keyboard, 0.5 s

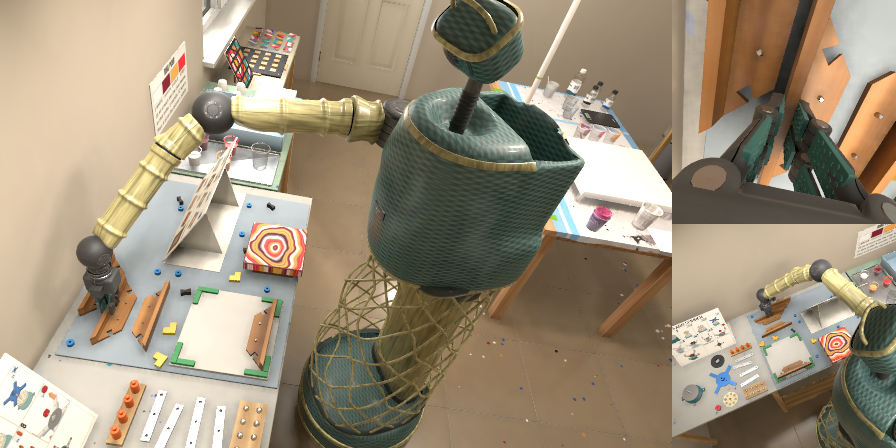R -479 1221 837, 0 100 0, 100 0 -7, 11. Base. Camera 2067, 11 68 72, 99 -16 0

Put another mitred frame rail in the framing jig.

> d2 r19 x11
